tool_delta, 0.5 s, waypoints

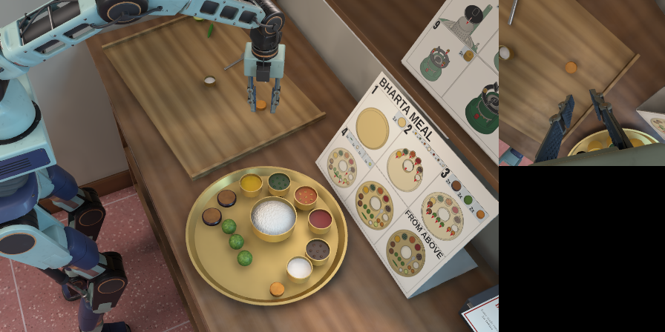R 29 1059 1036, -1 100 1, 100 1 -10, 39. Base. Camera 1151, -1 79 62, 100 1 0

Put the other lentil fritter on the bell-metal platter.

R570491516500500500500 B500500500
